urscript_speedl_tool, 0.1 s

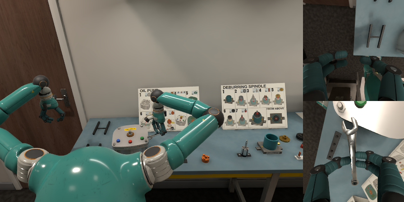R 7 687 921, 2 100 1, -46 0 89, 7, tips 0 -14 130, 12 11 131, -12 11 131. L -569 577 926, 1 100 1, 100 -1 -4, 26, tips 0 22 129, 12 -21 130, -12 -21 131. Base. Camera 828, -3 46 89, 100 6 0

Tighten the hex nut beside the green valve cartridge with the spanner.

speedl(in_tool([0.031, -0.019, 0.008, 0.00, 0.00, 0.00]), a=5) # right
rq_move(255) # right
set_thumb([0.000, 0.000, 0.000]) # right
set_index([0.000, 0.000, 0.000]) # right
set_middle([0.000, 0.000, 0.000]) # right
speedl(in_tool([0.000, 0.000, 0.000, 0.00, 0.00, 0.00]), a=5) # left
rq_move(202) # left
set_thumb([0.000, 0.000, 0.000]) # left
set_index([0.000, 0.000, 0.000]) # left
set_middle([0.000, 0.000, 0.000]) # left
set_base([0.000, 0.000, 0.00])
